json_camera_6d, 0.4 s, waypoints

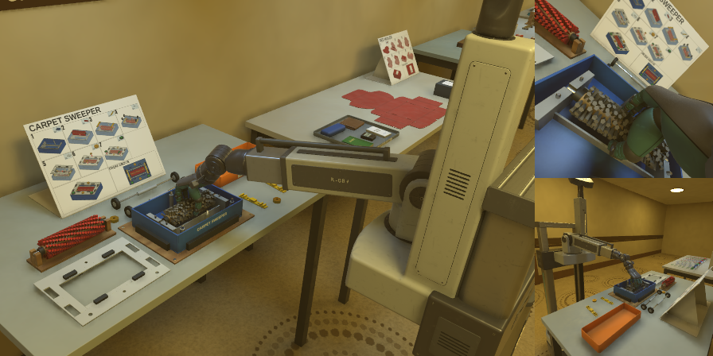R -245 91 1601, -8 88 47, -78 -35 52, 51, tips 15 13 122, 21 79 123, 4 80 123, -13 80 120, -28 78 107. Base. Camera 912, 8 -88 -48
{"arm": {"position": [-0.245, 0.091, 1.601], "rotation": [-0.618, 0.325, -0.716, -0.782, -0.351, 0.516], "gripper": 0.051, "thumb": [0.015, 0.013, 0.122], "index": [0.021, 0.079, 0.123], "middle": [0.004, 0.080, 0.123], "ring": [-0.013, 0.080, 0.120], "little": [-0.028, 0.078, 0.107]}, "base": [0.000, 0.000, 0.000]}

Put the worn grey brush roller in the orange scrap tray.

{"arm": {"position": [-0.243, 0.071, 1.589], "rotation": [-0.619, 0.325, -0.715, -0.781, -0.351, 0.517], "gripper": 0.036, "thumb": [0.016, 0.035, 0.118], "index": [0.020, 0.065, 0.122], "middle": [0.004, 0.071, 0.122], "ring": [-0.012, 0.077, 0.120], "little": [-0.028, 0.075, 0.107]}, "base": [0.000, 0.000, 0.000]}
